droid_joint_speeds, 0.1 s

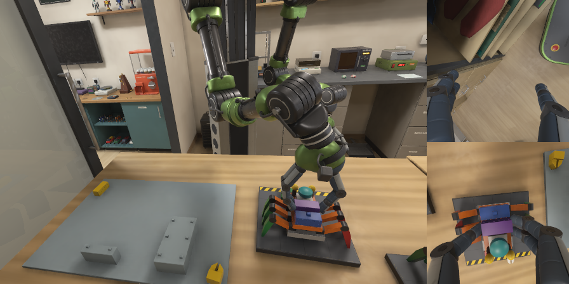R joints 5 19 97 23 -88 126, 618 -253 956, 6 -18 -98, -64 -76 11, 44, tips 0 -32 145, 12 29 146, -12 28 146. L joints 0 -25 117 0 -107 0, 330 221 798, 42 0 -91, -91 0 -42, 126, tips 0 75 145, 12 -74 147, -12 -74 147. Torso joints 672. Base. Camera 841 -559 1312, -80 35 -48, 44 89 -8

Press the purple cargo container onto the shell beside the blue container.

[0.02, -0.04, 0.01, 0.05, 0.06, -0.03, 0.77, 0.000, 0.000, 0.000, 0.000, 0.000, 0.000, 0.000, 0.000, 0.000, 0.00, 0.00, 0.00, 0.00, 0.00, 0.00, 0.00, 0.000, 0.000, 0.000, 0.000, 0.000, 0.000, 0.000, 0.000, 0.000, 0.000, 0.000, 0.000, 0.00]
